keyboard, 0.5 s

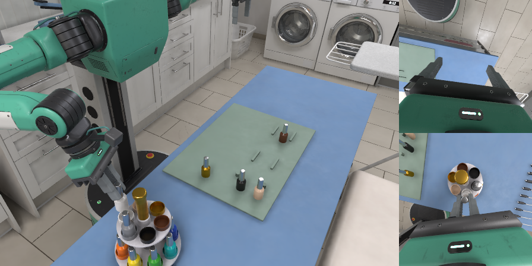R -176 508 449, 37 93 -7, -18 0 -98, 15. L 181 411 1345, 1 100 0, 52 0 85, 110. Base. Camera 721, 0 61 79, 100 -1 0

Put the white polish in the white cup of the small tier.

R> d4 f19 s1 x15
